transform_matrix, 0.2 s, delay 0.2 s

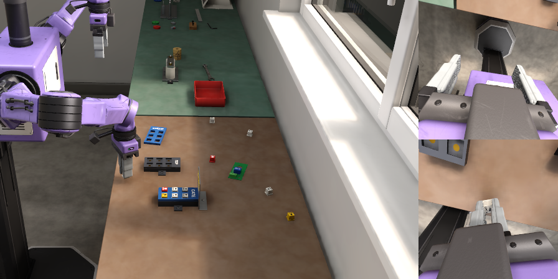R 362 -171 36, 0 0 -100, 46 -89 0, 15. L 269 118 321, 0 0 -100, 0 -100 0, 94. Base. Camera 500 -1512 931, 7 86 -50, 100 -6 5
right matrix: 0.888 0.460 0.001 0.362 0.460 -0.888 0.002 -0.171 0.002 -0.001 -1.000 0.036; gripper: 0.015
left matrix: 1.000 0.000 0.000 0.269 0.000 -1.000 0.001 0.118 0.000 -0.001 -1.000 0.321; gripper: 0.094
base: 0.000 0.000 0.000

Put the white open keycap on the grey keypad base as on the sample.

right matrix: 0.406 0.914 0.001 0.437 0.914 -0.406 0.001 -0.117 0.001 0.000 -1.000 0.080; gripper: 0.000
left matrix: 1.000 0.000 0.000 0.269 0.000 -1.000 0.000 0.118 0.000 0.000 -1.000 0.321
